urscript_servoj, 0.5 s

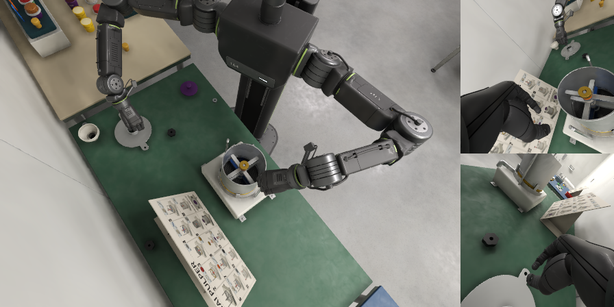R joints 94 76 -121 104 120 -38 -62, 437 -309 874, 1 -1 -100, 39 92 0, 2, tips 13 29 103, 13 50 104, 6 36 60, -8 34 53, -18 33 48. L joints 113 72 -101 113 113 -63 -21, 461 235 1102, 0 0 -100, -50 87 0, 12, tips 13 -22 105, 13 -57 105, 5 -37 62, -9 -34 55, -18 -32 50. Torso joints 735. Base. Camera 711 188 1844, -35 -12 -93, -49 87 7
servoj([1.6337, 1.3331, -2.1108, 1.8198, 2.0859, -0.6645, -1.0836]) # right
rq_move(250) # right
set_thumb([0.013, 0.029, 0.103]) # right
set_index([0.013, 0.050, 0.104]) # right
set_middle([0.006, 0.036, 0.060]) # right
set_ring([-0.008, 0.034, 0.053]) # right
set_little([-0.018, 0.033, 0.048]) # right
servoj([1.9679, 1.2555, -1.7566, 1.9748, 1.9751, -1.0915, -0.3671]) # left
rq_move(218) # left
set_thumb([0.013, -0.022, 0.105]) # left
set_index([0.013, -0.057, 0.105]) # left
set_middle([0.005, -0.037, 0.062]) # left
set_ring([-0.009, -0.034, 0.055]) # left
set_little([-0.018, -0.032, 0.050]) # left
set_torso([0.735])
set_base([0.000, 0.000, 0.0000])

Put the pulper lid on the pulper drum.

servoj([1.6367, 1.3337, -2.1102, 1.8261, 2.0868, -0.6657, -1.0775]) # right
rq_move(255) # right
set_thumb([0.013, 0.034, 0.105]) # right
set_index([0.014, 0.045, 0.105]) # right
set_middle([0.006, 0.037, 0.063]) # right
set_ring([-0.008, 0.034, 0.056]) # right
set_little([-0.017, 0.033, 0.050]) # right
rq_move(220) # left
set_index([0.013, -0.056, 0.105]) # left
set_middle([0.005, -0.036, 0.062]) # left
set_little([-0.018, -0.032, 0.049]) # left
set_base([0.000, 0.000, -0.0001])
